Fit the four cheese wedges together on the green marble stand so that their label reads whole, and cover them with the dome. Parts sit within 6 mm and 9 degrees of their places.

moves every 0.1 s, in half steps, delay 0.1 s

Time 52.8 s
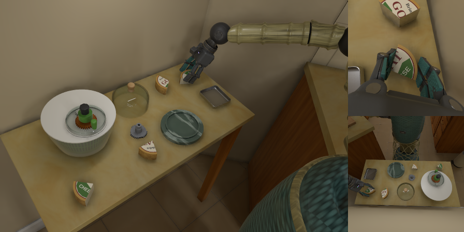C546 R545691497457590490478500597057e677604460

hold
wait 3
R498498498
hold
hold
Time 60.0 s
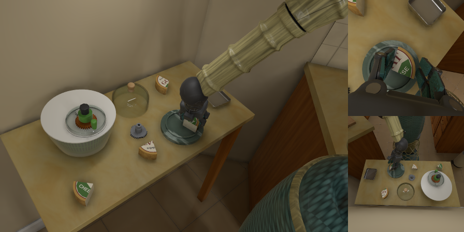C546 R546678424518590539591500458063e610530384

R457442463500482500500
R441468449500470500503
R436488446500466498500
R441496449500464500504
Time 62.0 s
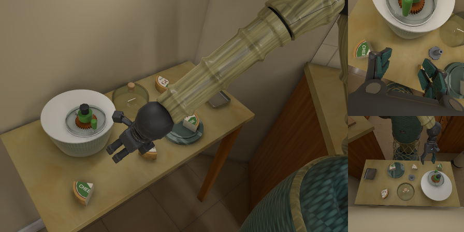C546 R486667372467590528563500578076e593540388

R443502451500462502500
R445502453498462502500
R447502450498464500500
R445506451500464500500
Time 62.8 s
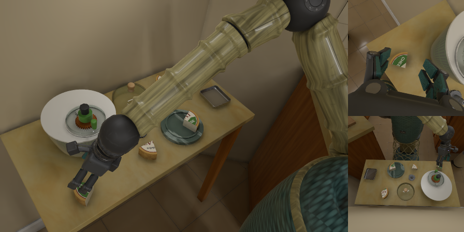C546 R461672350457590505512500599083e575559398

R490536490
R497516496
R500504500
hold
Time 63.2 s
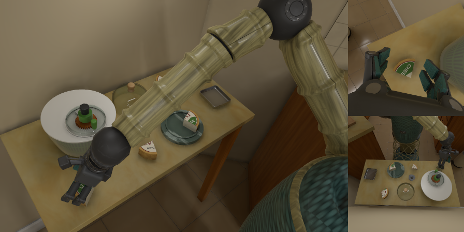C546 R459678348457590504509500600083e571561397

hold
R500500500500498500500
hold
hold
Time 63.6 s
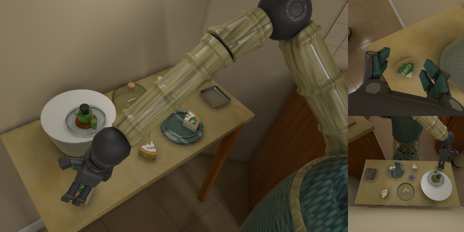C546 R459678348456590504508500600083e571561397

hold
hold
R502500500
R502502500
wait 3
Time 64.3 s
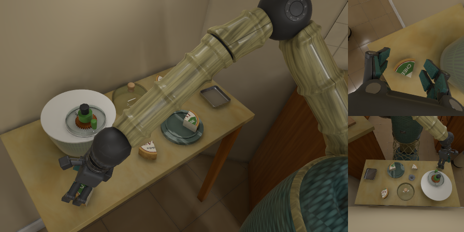C546 R459679348456590504508500600083e571561397

R502524500500500500497
R502550500500498500485
R500554500
R500544500e483524505
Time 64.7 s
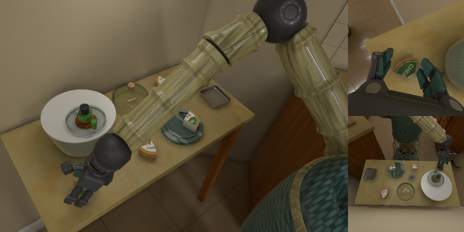C546 R459687348457590503507500600068e568564397

R500524500e490520512
Re497508507
hold
R502498498500500500484
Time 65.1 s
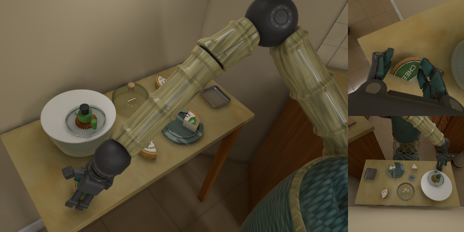C546 R460690348456590503507500600068e567567398

hold
hold
R500500500500500500495
hold
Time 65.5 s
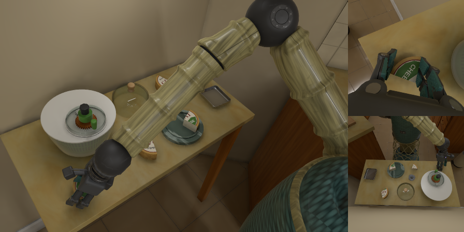C546 R460690348456590503507500600055e567567398

hold
R500472502500498500500
R505444505500496500500
R523426516500488500500
R542426529500478500500
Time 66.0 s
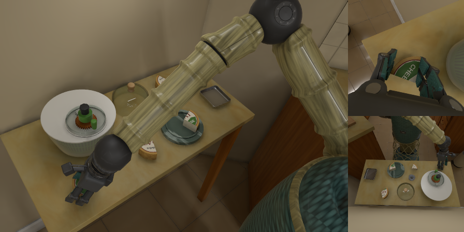C546 R461682349456590502504500600055e573564403

R558442545498470498500
R573464556498466498500
R580484563500464500500
R582494561500464498500e594540599
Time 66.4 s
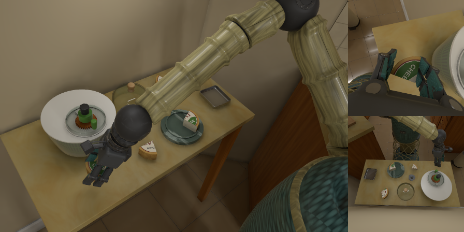C546 R474671359457590492481500598055e593568425

R584500561500464498500
R582502563500464498500
R584502565500464498500
R584500563500462498500
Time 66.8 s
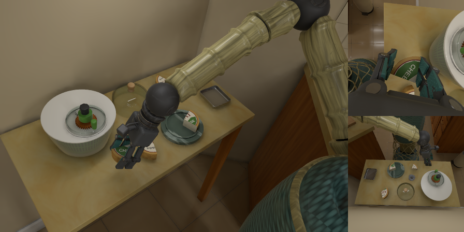C546 R492671373460590481456500590055e615580445

R584502563500462498500
R582502563500464498500
R582502563500464498500
R584502563500464498500
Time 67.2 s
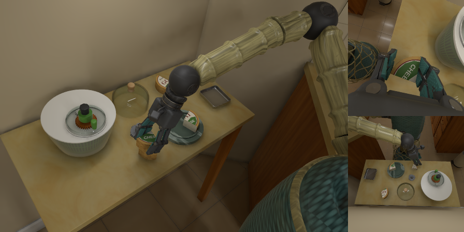C546 R510671387467590471433500574055e637595458

R584502563502464498500
R582500563500464498500
R580502561500466498500
R577506558500472498500
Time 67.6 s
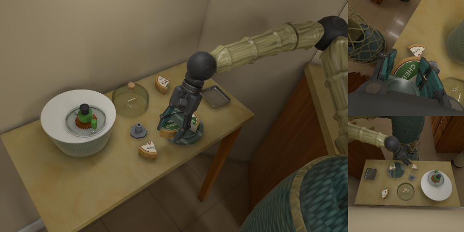C546 R528671401476590463416500554055e657606463

R563508548502482498500
R547512535502490498500
R523508518
R509504507500498500500
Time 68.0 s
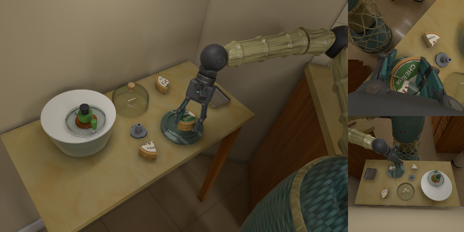C546 R541673411481590461410500544055e668611464

hold
hold
hold
R501516504500502500500
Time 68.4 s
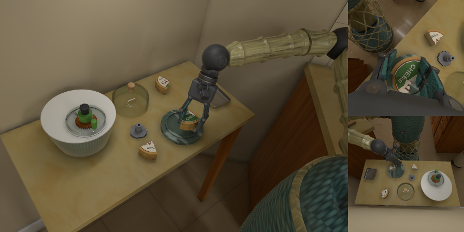C546 R541673411481590461410500543055e668611464

R501534508500504500500
R498538511500504500500
R493534509
R495530505
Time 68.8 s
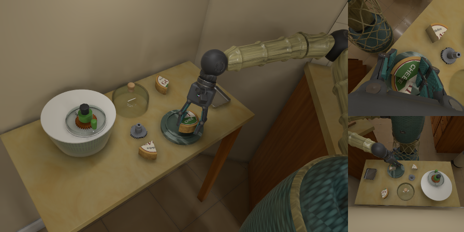C546 R541681413480590461411500545055e668614464

R498524502
R502518500
R502516500
R502512500
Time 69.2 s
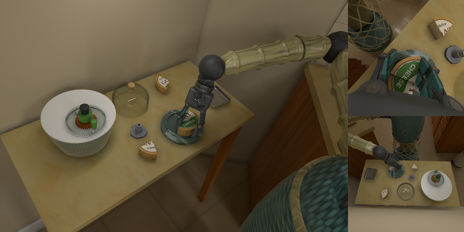C546 R541685413480590461411500545055e668616465

R502506502
hold
hold
R500500500500500500500
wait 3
R500500500500500500510
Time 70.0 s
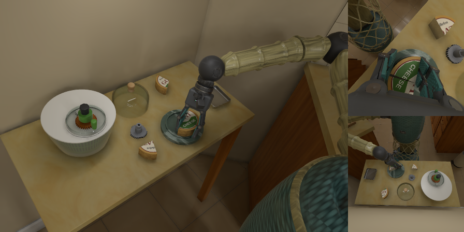C546 R541685413480590461411500545055e668616465

R500502500500500500508
hold
R500502500
R500500498
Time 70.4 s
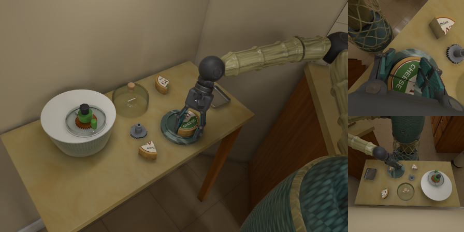C546 R541686414480590461411500545063e668616465

R500478498
R500448498
R500420498
R493406495502498500503
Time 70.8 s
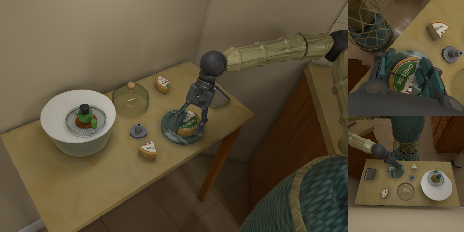C546 R541675413480590461411500545063e669612464

R476424480506488497503
R455454463511476496500
R444478457515470493500
R444490455517468493505
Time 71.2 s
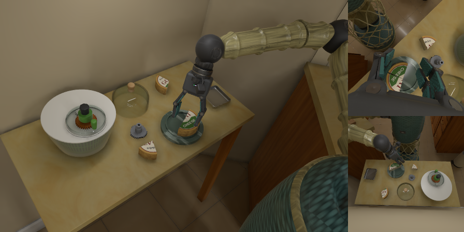C546 R533664407488593466405500531066e655602462

R446496457517468495500
R448498456518466497507
R446502457520468499500
R446510457520468499503
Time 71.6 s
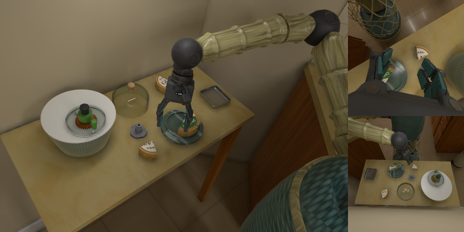C546 R521663397498597478400500506073e632595457

R448518460518468501500
R451528462516468501503
R458540469517468503500
R465550474519468505500
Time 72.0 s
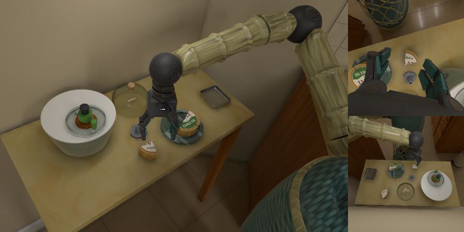C546 R511669389502600491402500481080e614593452

R477556484515474504500
R488554490509484503500
R495538497505492503500
R500516500502496502500
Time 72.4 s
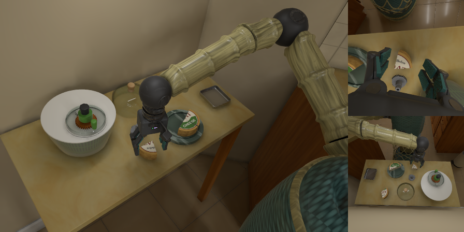C546 R507680387500600499405500468080e606596450

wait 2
R500500500
hold
R500502498
R498520500
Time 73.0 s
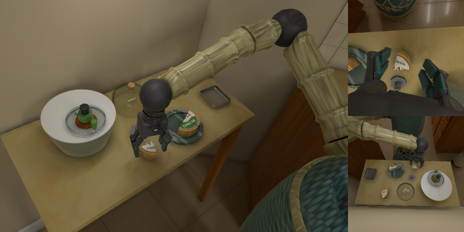C546 R507681387500600500406500467080e606596450

R496544503500502500486
R498554502
R500546500
R500528500
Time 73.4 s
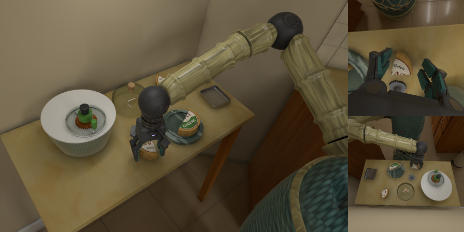C546 R507690387500600500405500468065e604601451

hold
hold
R500498498500500500484
hold
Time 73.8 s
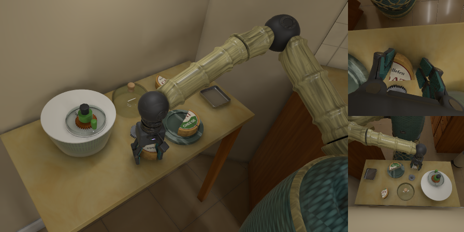C546 R507692387500600500405500468066e603602451

hold
R500500500500500500494
hold
hold
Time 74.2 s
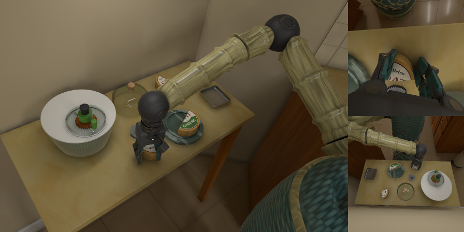C546 R507692387500600500405500468052e603602451

R502474502500506500500
R503450504500514502500
R503448506500524502500
R505462507500534500500
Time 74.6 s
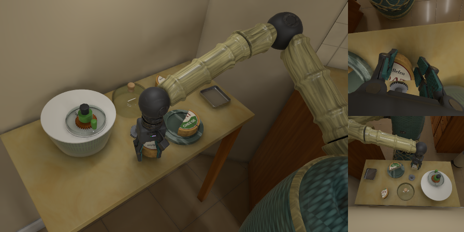C546 R507685388499600500403499475052e606597450

R506472511500536498500
R508474513500536500500
R509476515500536500500
R509478519500536500500
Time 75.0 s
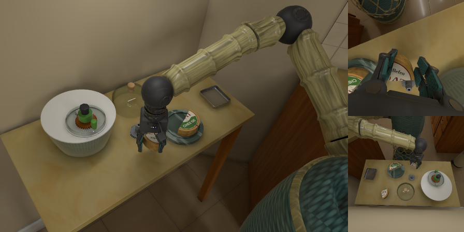C546 R509679390500600500400500503052e610591449

R510482521500536500500e520486501
R512484520500536500500
R512486522500536500500
R512488522502536500500
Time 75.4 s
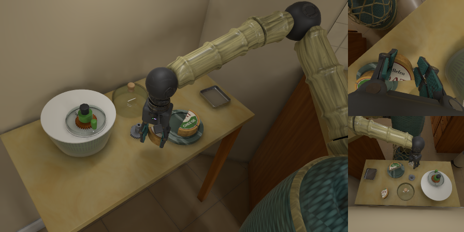C546 R511675395500600500405500530052e615588449

R512490522502536500500
R514492524500536500500
R514494524500536500500
R514496524500536500500
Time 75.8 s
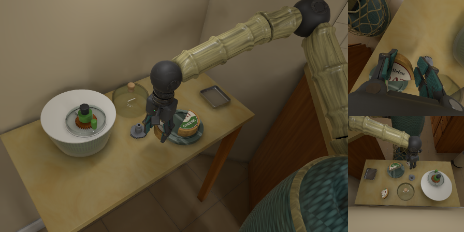C546 R514674400500600500417500556052e620584449

R512496524500536500500
R513496526500536500500
R514498524500536500500
R514500524500536500500
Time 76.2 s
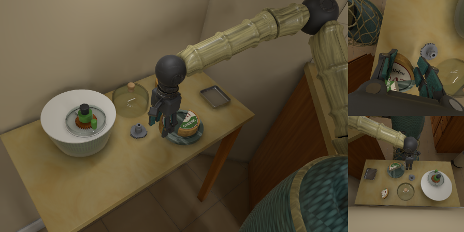C546 R517673406500600500436500577052e625581449

R514500524500536500500
R512498524500536500500
R512498524500536500500
R512498524500536500500
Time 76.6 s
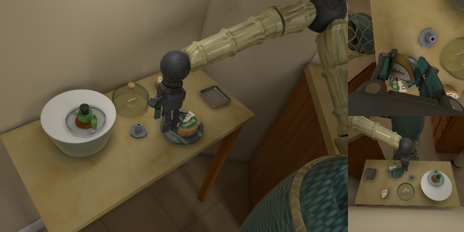C546 R520673411500600499459501591052e629579449

R515498526502536500500
R515500526502536500500
R514498524500536500500
R514498524500536500500
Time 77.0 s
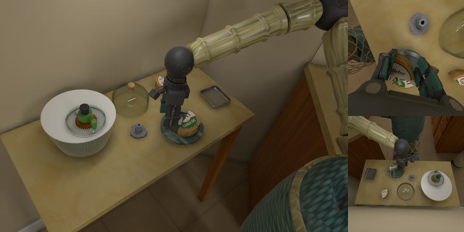C546 R523673417500600500486500599052e633576448

R512500524500536500500
R512500524500536500500
R512498524500536500500
R514498524500536500500
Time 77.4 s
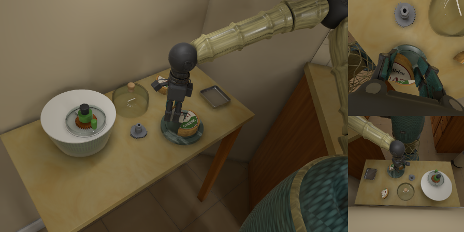C546 R526673422500600499514501599052e637574447

R514500524500538500500
R512500524500536500500
R512500524502536500500
R515500526502536502500
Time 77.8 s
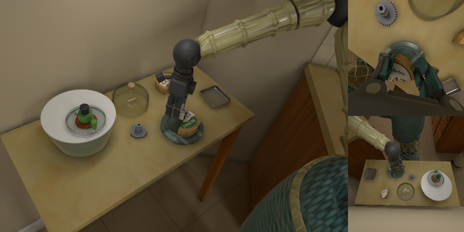C546 R529673428500600499542501591052e640571446

R515500526500536502500
R515500528500536500500
R518504533500530500500
R518508533500522500500
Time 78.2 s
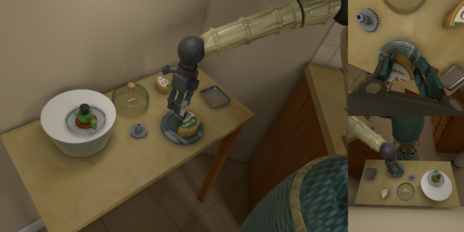C546 R532674434499600500565500576052e644569445

R514508522500512500500
R506504509
hold
hold
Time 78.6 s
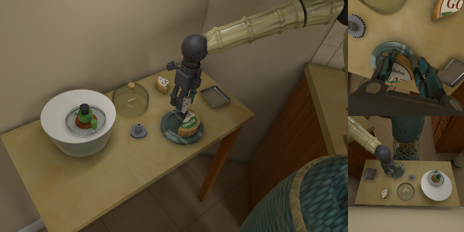C546 R535675438499600500571501571052e646570445

R500498500500502500500
hold
hold
R501518496
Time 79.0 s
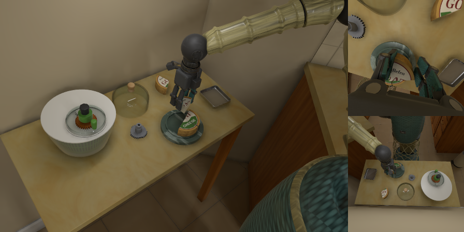C546 R535675438499600500571501570052e646570445

R503534493498500498500
R500538490
R498534486
R500528490
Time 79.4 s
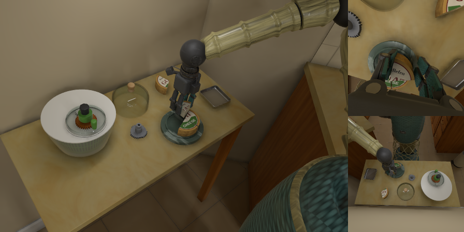C546 R535682437500600499571501570052e643572447

R501524494
R500520498
R500516500
R502510502
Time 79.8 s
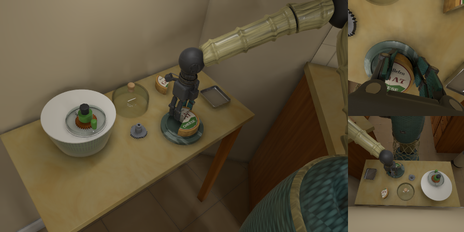C546 R535687436500600499571501570052e641574448

R502504502
hold
hold
R500500500
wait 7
R500500500500500500510
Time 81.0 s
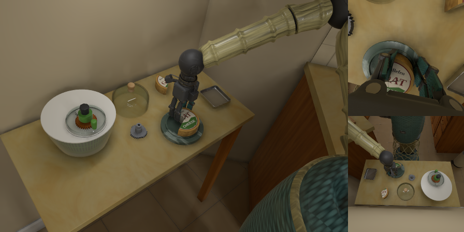C546 R535688436500600499571501570052e641574448

R500502500500500500507
R500502502
hold
R500494500
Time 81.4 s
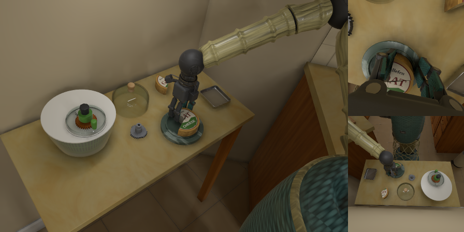C546 R535688436500600499571501570060e642574448

R500468498
R498442500500498502500
R492430512503492504500
R486438523505484503507
